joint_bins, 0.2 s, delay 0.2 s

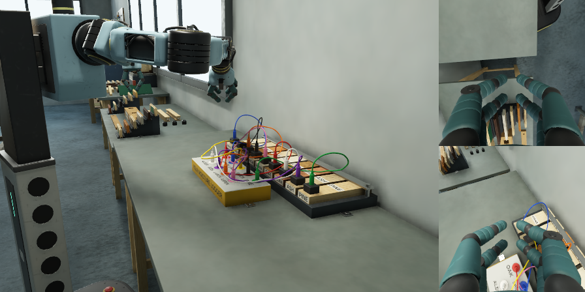R joints 62 80 -64 124 89 -48 85, 490 -204 247, 47 50 -72, 72 -69 0, 14, tips 19 -15 131, 19 15 131, -19 15 131, -19 -15 131. L joints 90 76 -86 102 96 -94 2, 443 365 228, -4 -8 -100, -91 42 0, 14, tips 19 15 131, 19 -15 131, -19 -15 131, -19 15 131. Torso joints 737. Base. Camera -336 -1176 419, 61 74 -27, 77 -64 -2

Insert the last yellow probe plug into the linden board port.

114 120 126 104 144 144 95 33 128 128 128 128 128 128 128 128 128 128 128 128 128 128 128 128 128 128 128 31 128 128 128 128 128 128 128 128 128 128 128 128 128 128 128 128
